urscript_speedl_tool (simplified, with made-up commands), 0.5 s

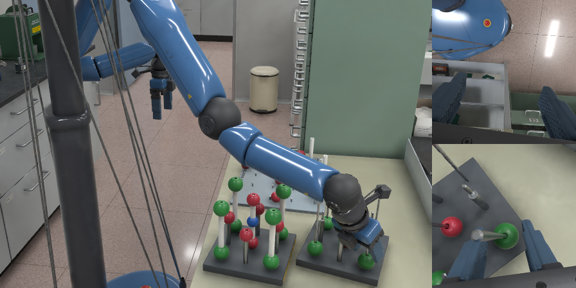R 342 687 958, 42 85 33, 63 0 -78, 47. L -186 613 1666, 0 100 0, 27 0 96, 94. Base. Camera 761, 0 41 91, 100 0 0

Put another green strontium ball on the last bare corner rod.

right: speedl(in_tool([0.124, -0.013, -0.184, 0.00, -0.02, 0.00]), a=5)
right: rq_move(128)
left: speedl(in_tool([0.000, 0.000, 0.000, 0.00, 0.00, 0.00]), a=5)
left: rq_move(0)
set_base([0.000, 0.000, 0.000])
